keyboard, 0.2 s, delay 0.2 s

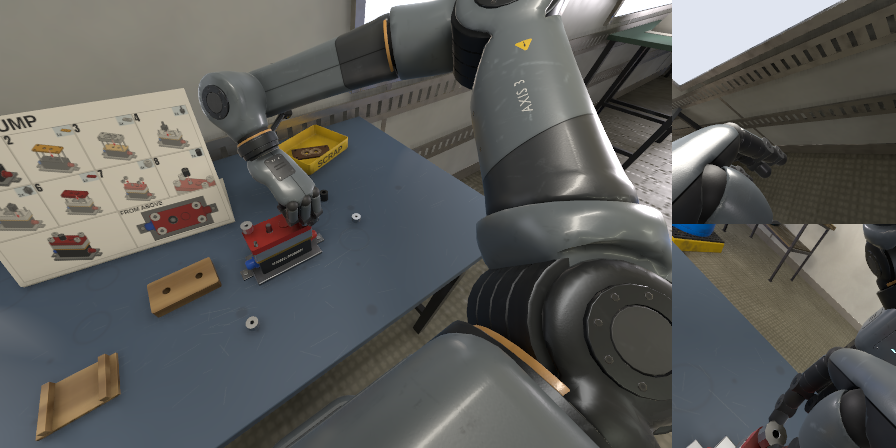R -64 348 327, 1 100 1, 73 0 -69, 4, tips 16 32 123, 25 61 124, 6 45 63, -14 42 56. L -620 274 -150, -1 100 0, 97 1 -23, 96, tips 17 13 122, 29 -106 123, 6 -107 125, -18 -107 121. Base. Camera 1285, 0 74 67, 100 0 0

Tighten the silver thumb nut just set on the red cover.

R> w2 e25 x4 thumb 0 9 -3 index -1 -8 -4
